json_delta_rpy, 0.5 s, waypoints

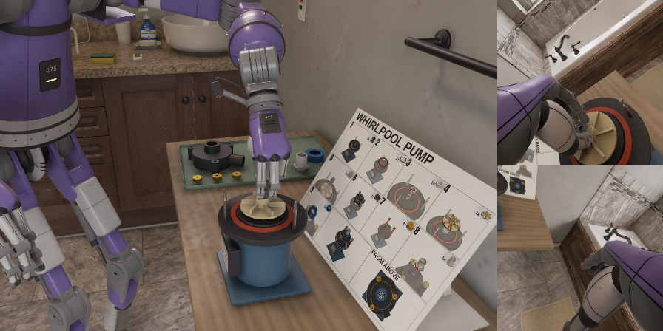R 391 -344 222, 0 0 -100, 100 0 0, 96, tips 15 -12 123, 21 106 124, 4 106 125, -13 107 122. L 575 26 197, -1 1 -100, -70 71 1, 14, tips 17 -33 123, 24 -61 125, 6 -62 124, -10 -42 57. Base. Camera 921 -576 596, -47 76 -45, 85 53 1

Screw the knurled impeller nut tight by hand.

{"right": {"position": {"x": -0.1, "y": -0.2, "z": -0.1}}, "left": {"position": {"x": 1.2, "y": 0.8, "z": 0.0}, "rotation": {"roll": -0.4, "pitch": -0.1, "yaw": -41.2}, "grip": 0.00, "thumb": {"thumb_x": -1.0, "thumb_y": -8.8, "thumb_z": -1.9}, "index": {"index_x": -1.4, "index_y": 4.8, "index_z": -1.1}, "middle": {"middle_x": -0.5, "middle_y": 4.3, "middle_z": -1.2}, "ring": {"ring_x": 0.0, "ring_y": -1.0, "ring_z": -1.0}}, "base": {"forward": 0.2, "left": 0.1, "turn_left": 0.0}}
